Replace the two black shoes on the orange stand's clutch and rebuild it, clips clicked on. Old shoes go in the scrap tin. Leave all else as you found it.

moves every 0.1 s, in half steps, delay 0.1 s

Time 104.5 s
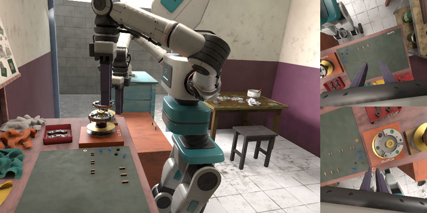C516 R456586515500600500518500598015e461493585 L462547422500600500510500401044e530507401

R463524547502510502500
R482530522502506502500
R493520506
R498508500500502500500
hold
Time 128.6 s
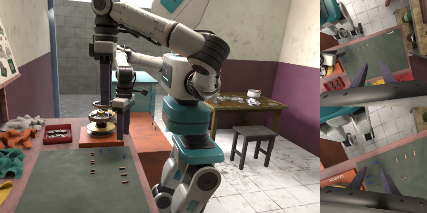C516 R468605484500600500478500402054e453524557 L462547422500600500510500401044e530507401

R508576488500468500500
R505570493498472500500
R502556498498484500500
R500538500
R498518500500500500500
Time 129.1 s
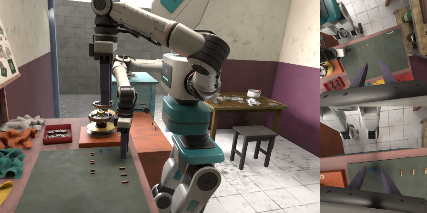C516 R469623481500600500502500400054e454535552 L462547422500600500510500401044e530507401

hold
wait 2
R500504502500500500460
R500504502500500500460
R500504502500500500460
R500504500500500500460
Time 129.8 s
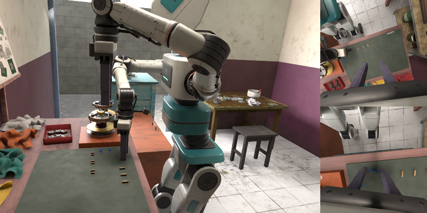C516 R469624481500600500502500400048e454536552 L462547422500600500510500401044e530507401

R500504500500500500490
R500504500500500500490
R500490500500502500490e502488498
R500468500
R498436502500504500500
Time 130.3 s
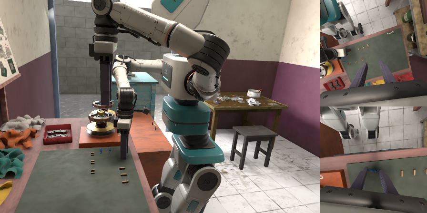C516 R469622481500600500501500400045e454536552 L462547422500600500510500401044e530507401

R496408509500508500500
R490396519502512500500
R483398528502512500500
R472408543502512500500
R463422559500512500500
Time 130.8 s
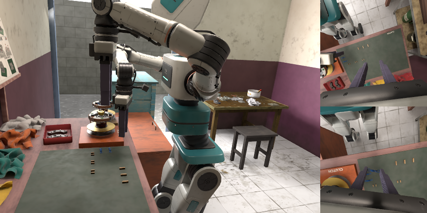C516 R466597486499600500493500400045e453523558 L462547422500600500510500401044e530507401

R454442573500514498500
R446464583502512498500
R443484590502510500500e488488588
R442496592502510500500
R444504592502510500500
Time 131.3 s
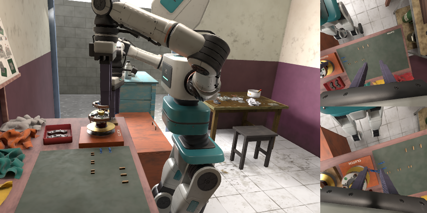C516 R452586508500600499482499402045e449516580 L462547422500600500510500400044e530507401

R443510590502510500500
R454518571500510502500
R473526545
R488524519502502500500
R495512505502502500500
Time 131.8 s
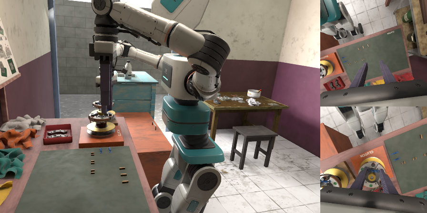C516 R441590526500600500475500403045e448519601 L462547422500600500510500401044e530507401

hold
hold
R506500499
R509504496
R507506496500502500500
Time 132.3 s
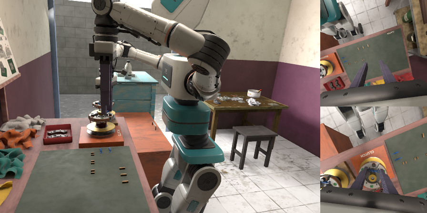C516 R441591526500600500474500403045e448520601 L462547422500600500510500401044e530506401

R504510499
R502514500
R500516500
hold
R498506500500500500510
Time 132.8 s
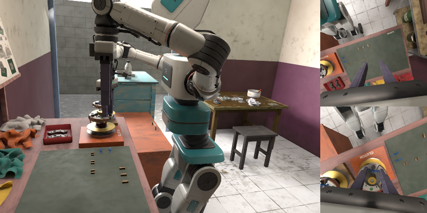C516 R442594526500600500473500404045e448521600 L462547422500600500510500401044e530506401

R500504500500500500504
hold
hold
hold
hold
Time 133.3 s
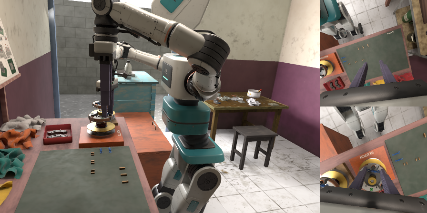C516 R442594526500600500473500404049e448521600 L462547422500600500510500401044e530507401

hold
R500494500
R500488500
R500488500
R500494500
hold
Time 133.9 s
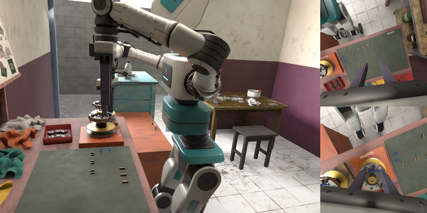C516 R442592526500600500473500404049e448520600 L462547422500600500510500401044e530506401

R500498500500500500492
hold
R500500500
hold
hold
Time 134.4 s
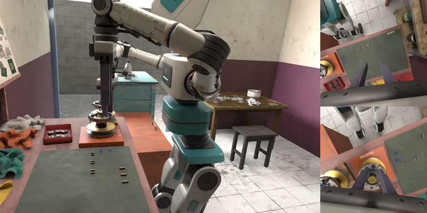C516 R442592526500600500473500404041e448520600 L462547422500600500510500401044e530506401

hold
R500502500
R500510500
R500520500
R500524500
R500530500
R500528500e498508502
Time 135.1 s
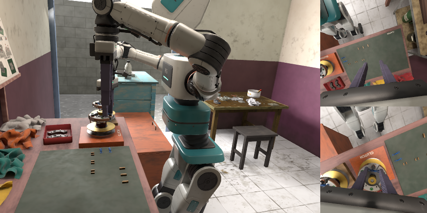C516 R442594526499600500473500404041e448521600 L463547422500600500510500400044e530506401

Re500502500
hold
hold
R500500502
R502476498500498498500
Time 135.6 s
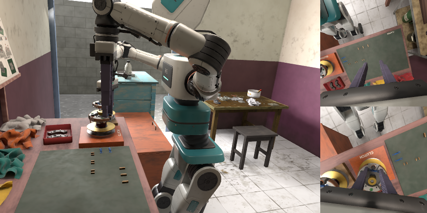C516 R442594526499600500473500404041e448521600 L463547422500600500510500401044e530507401

R500460480500492500500
R501456455500486500513
R501470426500480500500
R498488404500476500500
R499512398500472500500
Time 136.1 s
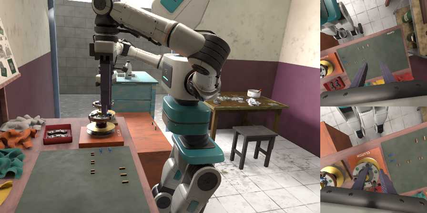C516 R442586516500600500483500402041e448518591 L462547422500600500510500401044e530507401

R500532402498472500500
R500560422498470500500
R498584443498468502500
R498598462498470502500
R499602476498472500500e500550473
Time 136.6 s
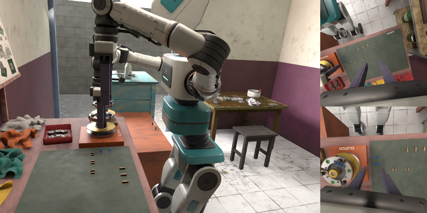C516 R442598493500600501510501401054e449526568 L462547422500600500510500401044e530506401

R499596488498476500500
R499584494498480500500
R500564498
R500542500500496500500
R500520500
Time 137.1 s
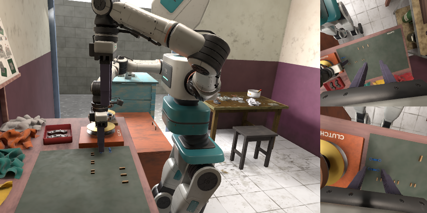C516 R442622490501600500530500405054e449538563 L462547422500600500510500401044e530506401

R500506500
hold
hold
R500504502500500500460
R500504502500500500460
R500504502500500500460
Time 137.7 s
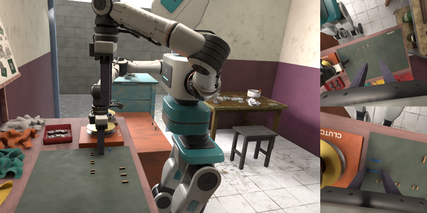C516 R442624490500600500530500405054e449540563 L462547422500600500510500401044e530507401

R500504500500500500460
R500504500500500500490
R500504500500502500490
R500492500500500500490
R500470500500498500500
R498438502500492500500
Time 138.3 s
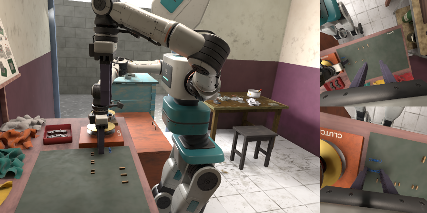C516 R442623490500600500531500405045e449539563 L462547422500600500510500401044e530507401

R499414506500484500500
R496402511502480500500
R491398516502478500500
R486404530502476498500
R477414546500474498500
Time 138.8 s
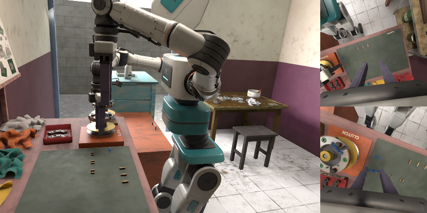C516 R441598493499600500546500411045e449528567 L462547422500600500510500401044e530507401

R469434564500474500500
R462462580500476500500
R457488589502478500500
R455506589502480500500
R464518571502484500500
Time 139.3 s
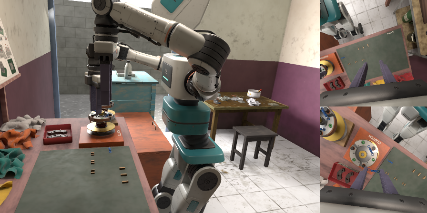C516 R431586513500600500565500424045e447522584 L462547422500600500510500401044e530507401

R480528541502488500500e499510535
R492526518
R497512505
R498502500500500500500
hold
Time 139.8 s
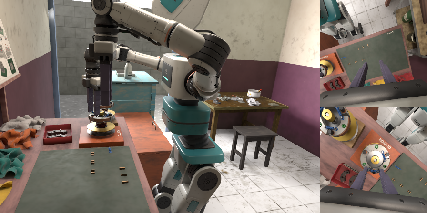C516 R427591521500600500571500430045e446525593 L462547422500600500510500401044e530506401

hold
R504502501
R507504505500498500500
R505508505
R502510502
R500514500
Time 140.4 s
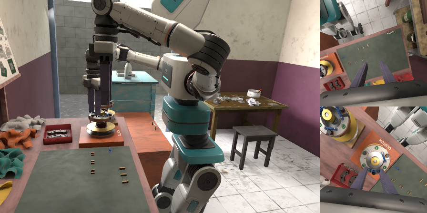C516 R428592522500600500572500430045e446525594 L462547422500600500510500401044e530506401

R500516500
hold
R502506500500500500510
R502506500500500500504
hold
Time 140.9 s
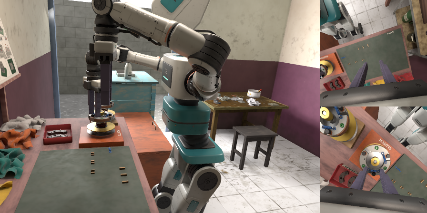C516 R428594521500600500572500430045e446526594 L462547422500600500510500401044e530506401

hold
R500504500
hold
R500498500
R500492500
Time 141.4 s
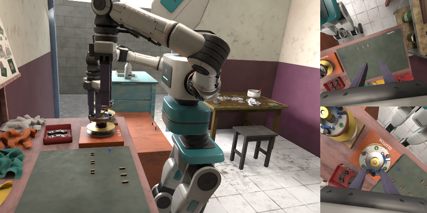C516 R428595521500600500572500430049e446526594 L462547422500600500510500401044e530506401

R500488500
R500488502
hold
R500498500
R500500500500500500492
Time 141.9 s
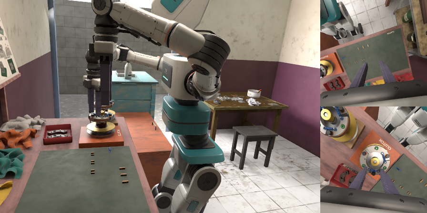C516 R428592522500600500572500430049e446525595 L462547422500600500510500401044e530506401

hold
hold
hold
hold
R500510500
R500520500
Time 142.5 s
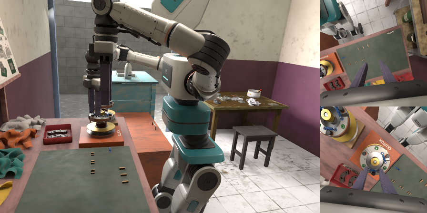C516 R428592522500600500572500430041e446525595 L462547422500600500510500401044e530506401

R500524500
R500532502
R500530502
hold
hold
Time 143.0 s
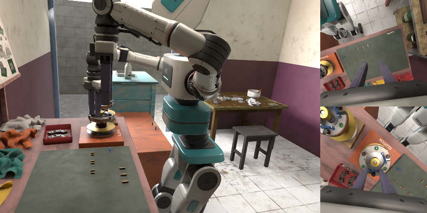C516 R428594522499600499572500430041e446527595 L463547422500600500510500401044e530506401

R500500500
R504476497
R513460483500506500500
R529456465500514500513
R547470441500518500500
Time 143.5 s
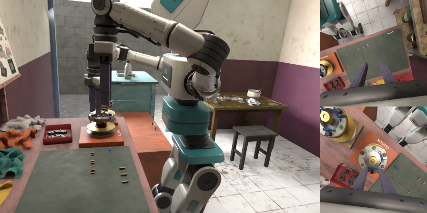C516 R430589519500600500569500428041e446524593 L462547422500600500510500401044e530507401

R560488424500520500500e506478431
R567510418500522500500
R563528423500524500500
R552556438500524500500
R539582451498526500500
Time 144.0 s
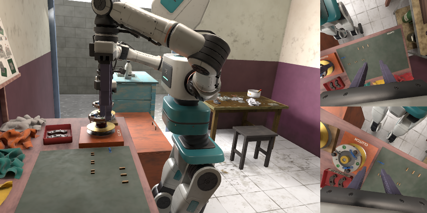C516 R446590499500600501553501415054e448521576 L462547422500600500510500401044e530507401

R524598468498526500500
R516602480500522498500
R508596488498520498500
R505586495498516500500
R502564500498510500500
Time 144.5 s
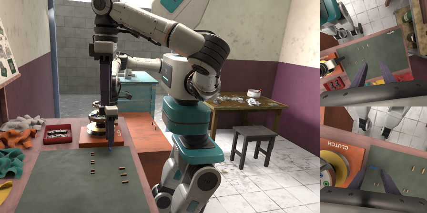C516 R451616493500600500533500406054e448533566 L462547422500600500510500401044e530507401

R500542500
R498520500
hold
R500504500500500500500
hold
R500504500500500500460
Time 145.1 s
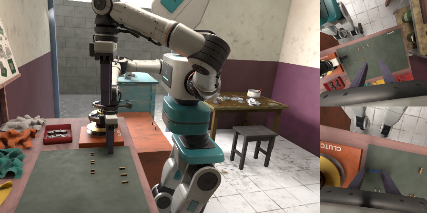C516 R452624493500600500530500405054e448538566 L462547422500600500510500401044e530507401

R500504500500500500460
R500504500500500500460
hold
R500504502500500500490
R500504502500500500490
R500500502500500500490
R500484502500504500500
R500464500500508500500
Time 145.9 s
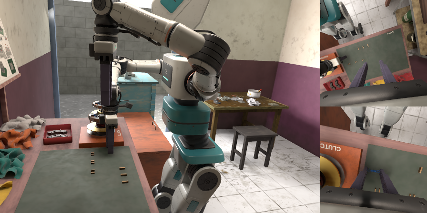C516 R452624493500600500530500405045e448538566 L462547422500600500510500401044e530507401

R498446500500520500500
R497438505500530500500
R497438507500536500500
R498440509502536500500e504458507
R496442511502536498500
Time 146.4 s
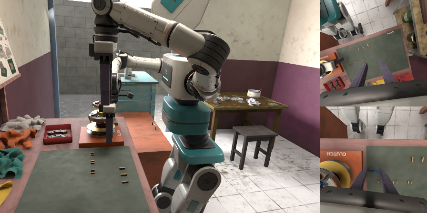C516 R451610494499600500509500400045e448531568 L462547422500600500510500401044e530507401

R493446516500536500500
R492452518500536500500
R490454521500536500500
R489458525500538500500
R488462529500536500500
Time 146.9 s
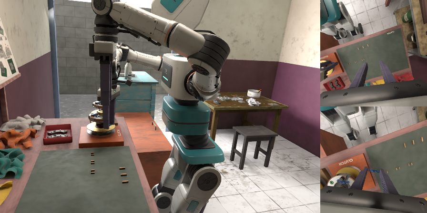C516 R449596498500600500474500403045e448521573 L462547422500600500510500401044e530507401

R485468534500536500500
R482472539500536498500
R480480543502536498500
R478484550502536500500
R477490556500536500500
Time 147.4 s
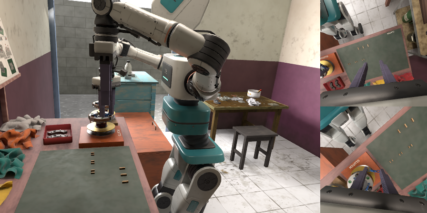C516 R445587508500600500443500418045e448516583 L462547422500600500510500401044e530507401

R474496559500536500500
R472500561502536500500
R472502561502536500500e507492554
R474504561500536500500
R474504559500536500500
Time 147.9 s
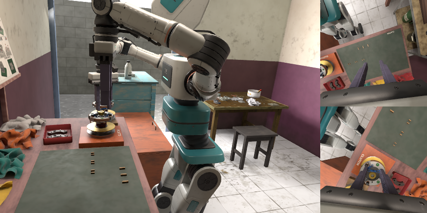C516 R438586524500600500418500443045e449515598 L462547422500600500510500401044e530506401

R475508556502536500500
R478512550502534500500
R486520532500526502500
R493524514500514502500
R497516505502506500500
